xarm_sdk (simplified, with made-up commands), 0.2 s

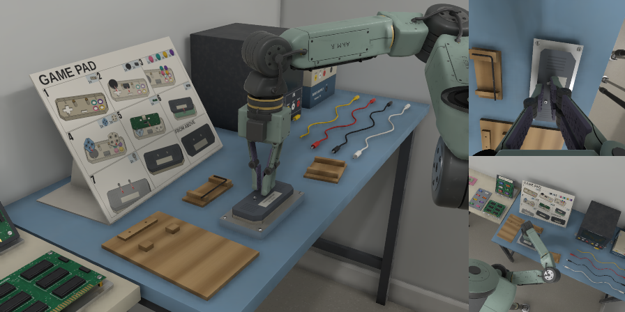R 587 -16 60, 0 0 -100, -99 -17 0, 11. Base. Camera 152 703 487, 52 -75 -41, -82 -57 0
arm.set_servo_cartesian([587.4, -16.0, 59.7, -180.0, 0.2, -80.3])
arm.set_gripper_position(78)
base.move(0.0, 0.0, 0.0)

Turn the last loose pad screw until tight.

arm.set_servo_cartesian([590.1, -12.7, 60.1, -179.9, 0.0, -57.6])
base.move(0.0, 0.1, 0.0)
